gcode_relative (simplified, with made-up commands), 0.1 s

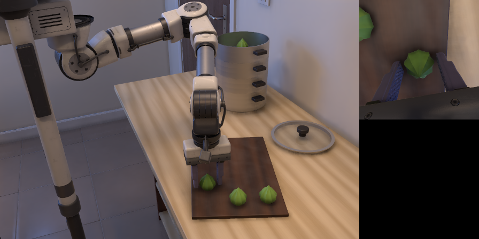R 456 -356 32, 0 -1 -100, -95 30 0, 52. Base. Camera 94 -1033 644, 35 80 -48, 90 -43 -6

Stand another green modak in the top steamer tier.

G4 P0
